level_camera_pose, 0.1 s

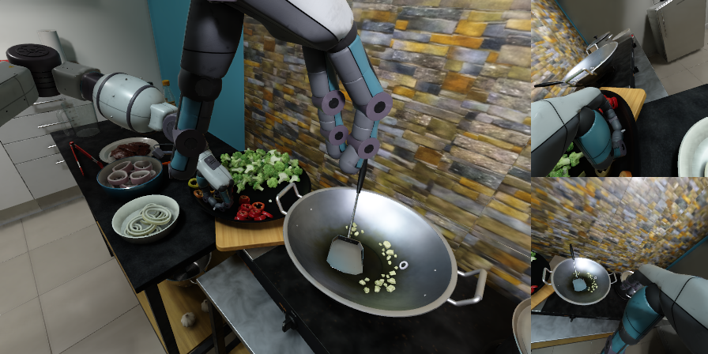R 6 114 202, 0 100 0, 97 0 23, 119, tips 21 -14 152, 30 130 154, 6 130 155. L -124 530 605, 1 100 -1, -86 2 50, 0, tips 24 -48 133, 28 -66 135, 9 -55 79. Camera 563, 2 57 82, 100 -3 0
R502528301500600500597500523119t500500500i500500500m500500500 L469632401501600499414502550000t500500500i500500500m500500500

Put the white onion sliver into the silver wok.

R502529301 L469632401501600499414501550000t501493496i501507497m500501501
